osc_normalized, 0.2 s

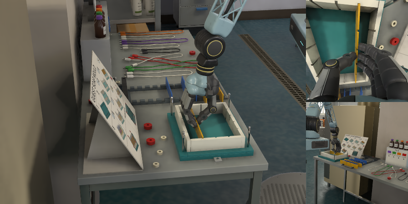R 561 379 955, 14 2 -99, 97 19 14, 0, tips 0 -12 175, 30 9 178, 0 10 177, -30 10 178. Base. Camera 571 1829 1736, 9 -89 -44, -100 -9 -2

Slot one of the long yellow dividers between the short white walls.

[-0.002, -0.005, -0.033, 0.000, 0.000, 0.000, 1.00, 0.000, 0.000, 0.000, 0.000, 0.000, 0.000, 0.000, 0.000, 0.000, 0.000, 0.000, 0.000, 0.000, 0.000, 0.000]
